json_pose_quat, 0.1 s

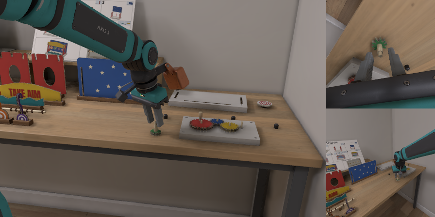R 578 -120 826, 27 -11 -96, 40 92 0, 31. Camera -252 -441 1210, 88 31 -36, 34 -94 2
{"arm": {"position": [0.578, -0.120, 0.826], "rotation": [0.146, 0.200, 0.969, -0.029], "gripper": 0.031}}

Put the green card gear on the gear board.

{"arm": {"position": [0.581, -0.121, 0.809], "rotation": [0.146, 0.199, 0.969, -0.028]}}
